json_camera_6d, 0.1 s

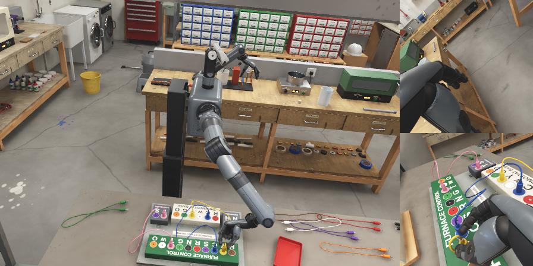R 108 475 1324, -43 88 -20, -76 -24 60, 8, tips 17 29 123, 25 63 125, 6 44 75, -13 40 67. L 360 -417 2275, -8 84 53, -99 -11 2, 96, tips 17 13 122, 29 -106 123, 6 -107 125, -18 -107 121. Base. Camera 1185, 8 -84 -53
{"right": {"position": [0.108, 0.475, 1.324], "rotation": [-0.483, -0.411, -0.773, -0.761, -0.239, 0.603], "gripper": 0.008, "thumb": [0.017, 0.029, 0.123], "index": [0.025, 0.063, 0.125], "middle": [0.006, 0.044, 0.075], "ring": [-0.013, 0.040, 0.067]}, "left": {"position": [0.360, -0.417, 2.275], "rotation": [-0.077, 0.525, -0.848, -0.994, -0.107, 0.024], "gripper": 0.096, "thumb": [0.017, 0.013, 0.122], "index": [0.029, -0.106, 0.123], "middle": [0.006, -0.107, 0.125], "ring": [-0.018, -0.107, 0.121]}, "base": [0.000, 0.000, 0.000]}

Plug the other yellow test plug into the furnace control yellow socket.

{"right": {"position": [0.107, 0.475, 1.325], "rotation": [-0.483, -0.412, -0.772, -0.761, -0.238, 0.603], "gripper": 0.006, "thumb": [0.017, 0.032, 0.123], "index": [0.025, 0.061, 0.125], "middle": [0.006, 0.043, 0.074], "ring": [-0.013, 0.040, 0.067]}, "left": {"position": [0.360, -0.417, 2.275], "rotation": [-0.077, 0.524, -0.848, -0.994, -0.107, 0.025], "gripper": 0.096, "thumb": [0.017, 0.013, 0.122], "index": [0.029, -0.106, 0.123], "middle": [0.006, -0.107, 0.125], "ring": [-0.018, -0.107, 0.121]}, "base": [0.000, 0.000, 0.000]}
